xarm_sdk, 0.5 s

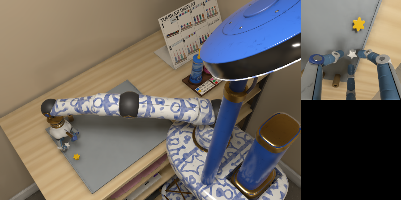R 490 473 912, 0 0 -100, 30 95 0, 36, tips 0 -27 146, 23 13 146, -22 13 146. Base. Camera -293 604 2084, 48 -38 -79, -64 -77 -2
arm.set_servo_cartesian([490.5, 473.5, 912.1, 179.8, -0.3, 162.6])
arm.set_gripper_position(218)
arm.move_thumb(0.0, -26.6, 146.3)
arm.move_index(22.7, 13.2, 146.5)
arm.move_middle(-22.2, 13.3, 146.0)
base.move(0.0, 0.0, 0.0)

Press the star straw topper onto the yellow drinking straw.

arm.set_servo_cartesian([493.7, 478.0, 882.3, 179.5, 0.0, 168.5])
arm.set_gripper_position(219)
arm.move_thumb(0.0, -25.9, 146.3)
arm.move_index(23.2, 13.7, 146.5)
arm.move_middle(-22.8, 13.9, 146.1)
base.move(0.0, -0.3, 0.0)
